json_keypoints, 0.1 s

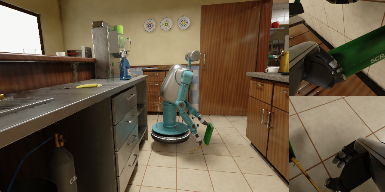R 317 -179 157, 11 58 -81, 47 -74 -47, 36, tips 15 22 124, 21 72 125, 4 72 125. L 438 -74 332, 86 17 -48, -4 96 28, 0, tips 16 -40 124, 20 -52 125, 5 -52 124. Base. Camera 22 -2012 1026, -16 97 -18, 99 16 -4
{"right": {"points": [303.8, -249.1, 253.5, 303.9, -158.5, 170.0, 330.2, -200.1, 143.6], "thumb": [14.9, 21.6, 124.1], "index": [20.9, 72.3, 125.2], "middle": [3.7, 72.5, 125.3]}, "left": {"points": [334.9, -94.5, 389.4, 437.8, -63.9, 334.8, 438.7, -83.1, 329.3], "thumb": [15.6, -40.2, 123.6], "index": [19.9, -51.9, 124.6], "middle": [4.6, -51.7, 123.8]}, "base": [0.0, 0.0, 0.000]}

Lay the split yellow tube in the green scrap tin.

{"right": {"points": [303.7, -249.4, 253.6, 303.9, -158.8, 170.1, 330.1, -200.3, 143.8], "thumb": [15.0, 21.3, 124.1], "index": [20.9, 72.4, 125.2], "middle": [3.7, 72.6, 125.2]}, "left": {"points": [330.2, -98.7, 397.8, 434.3, -72.2, 343.3, 434.4, -91.4, 337.8], "thumb": [17.5, -70.1, 108.2], "index": [19.2, -32.9, 114.7], "middle": [5.1, -39.4, 116.6]}, "base": [0.0, -0.1, 0.000]}
